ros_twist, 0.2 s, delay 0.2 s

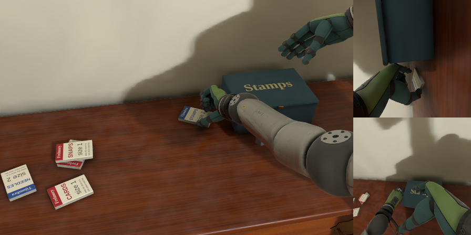R 529 -247 243, 39 66 -65, 65 -69 -31, 96, tips 15 -12 123, 21 106 124, 4 106 125, -13 107 122, -28 104 102. L 722 -160 26, 72 15 -67, -20 98 0, 31, tips 25 -29 123, 20 -106 124, 6 -44 74, -10 -40 66, -21 -39 60. Camera 337 568 709, 41 -65 -64, -84 -54 1

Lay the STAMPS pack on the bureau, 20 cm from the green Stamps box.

right_twist: {linear: {x: 0.000, y: 0.000, z: 0.000}, angular: {x: 0.00, y: 0.00, z: 0.00}}
right_gripper: {position: 0.096}
right_thumb: {thumb_x: 0.000, thumb_y: 0.000, thumb_z: 0.000}
right_index: {index_x: 0.000, index_y: 0.000, index_z: 0.000}
right_middle: {middle_x: 0.000, middle_y: 0.000, middle_z: 0.000}
right_ring: {ring_x: 0.000, ring_y: 0.000, ring_z: 0.000}
right_little: {little_x: 0.000, little_y: 0.000, little_z: 0.000}
left_twist: {linear: {x: -0.029, y: 0.011, z: 0.127}, angular: {x: 0.00, y: 0.00, z: 0.00}}
left_gripper: {position: 0.032}
left_thumb: {thumb_x: 0.000, thumb_y: 0.000, thumb_z: 0.000}
left_index: {index_x: 0.000, index_y: 0.000, index_z: 0.000}
left_middle: {middle_x: 0.000, middle_y: 0.000, middle_z: 0.000}
left_ring: {ring_x: 0.000, ring_y: 0.000, ring_z: 0.000}
left_little: {little_x: 0.000, little_y: 0.000, little_z: 0.000}
